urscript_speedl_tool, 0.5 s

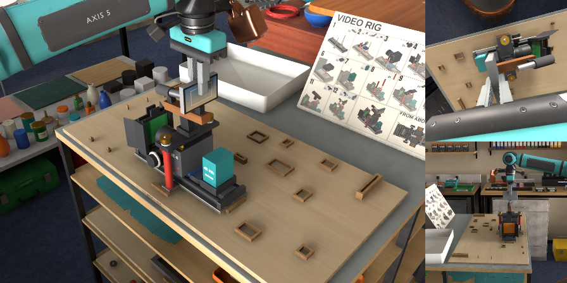R -32 395 770, 0 100 1, -70 -1 71, 12. Base. Camera 665, -1 57 82, 100 1 0

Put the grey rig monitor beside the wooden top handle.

speedl(in_tool([0.000, -0.007, 0.018, 0.02, 0.01, 0.00]), a=5)
rq_move(254)
set_base([0.000, 0.000, 0.000])
